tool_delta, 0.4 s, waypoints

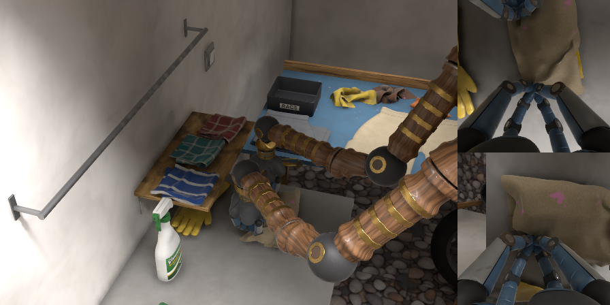R 107 1276 1486, 0 100 0, -76 0 -66, 1, tips 0 -13 178, 7 -2 180, -1 8 180, -9 -3 177. L 63 1248 1308, 9 96 26, 93 -18 32, 0, tips 0 10 178, 13 0 178, 2 -6 176, -9 0 178. Base. Camera 2206, -1 59 81, 100 1 0

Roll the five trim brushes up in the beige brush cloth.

R499499496500500500499t500523485i463502470m502463471r529503478 L500500500t500477484i466500475m498527479r533501475 B500500500
